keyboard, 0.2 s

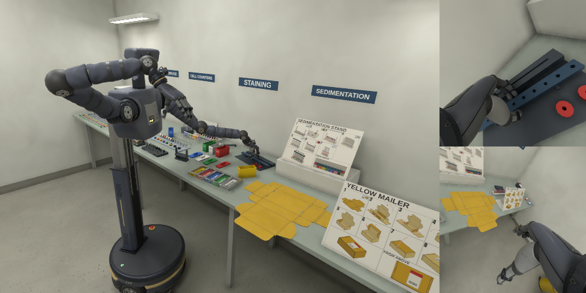R -169 244 967, 0 100 0, 97 0 -26, 96, tips 15 -12 123, 21 106 124, 4 106 125, -13 107 122, -28 104 102. L 280 748 1729, 1 100 0, -84 0 -55, 32, tips 15 -23 124, 24 -71 125, 6 -70 125, -10 -40 66, -21 -39 60. Base. Camera 777, 1 36 93, 100 -2 0

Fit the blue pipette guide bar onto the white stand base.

L> x8 thumb 0 -5 0 index 0 3 0 middle 0 4 0
